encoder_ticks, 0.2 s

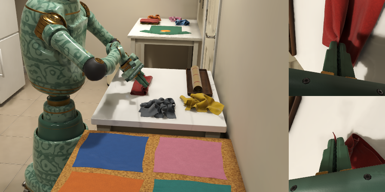R joints 71 35 -88 123 53 -106 -14, 500 -109 882, 68 1 -73, -51 -71 -49, 3. L joints 45 33 -73 128 35 -116 21, 456 110 859, 74 2 -67, -67 6 -74, 3. Torso joints 295. Base. Camera 630 -1650 1461, -8 92 -38, 100 9 2
2851,2448,1051,3444,2656,838,1891,3,2556,2419,1218,3506,2451,728,2285,3,295,0,0,2048

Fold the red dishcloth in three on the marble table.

2834,2450,1037,3447,2599,844,1901,6,2556,2419,1218,3506,2451,728,2285,5,294,0,0,2048
